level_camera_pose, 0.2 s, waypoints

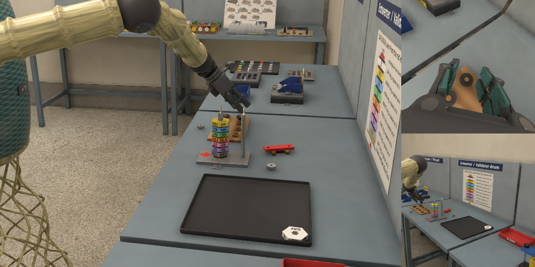R 139 519 1652, 63 74 23, 34 0 -94, 48. Base. Camera 591, 0 36 93, 100 1 0
R535630663563574523534500406048 B500500500

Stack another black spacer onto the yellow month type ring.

R536630663
